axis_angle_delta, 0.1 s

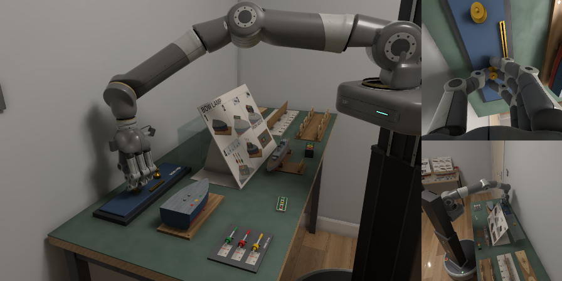R 720 -282 860, -3 6 -100, -48 87 7, 7, tips 0 -14 175, 30 4 175, 0 16 179, -30 5 175. Base. Camera 820 664 1334, -33 -88 -35, -93 36 -2

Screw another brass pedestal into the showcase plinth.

position: -0.1 0.1 0.0; rotation: 0.00 0.00 -1.00 26.7; gripper: 0.0; thumb: 0.0 1.8 -0.8; index: 0.0 -0.3 -0.1; middle: 0.0 -1.5 -0.6; ring: 0.0 -0.3 -0.2
base: 0.0 0.0 0.0
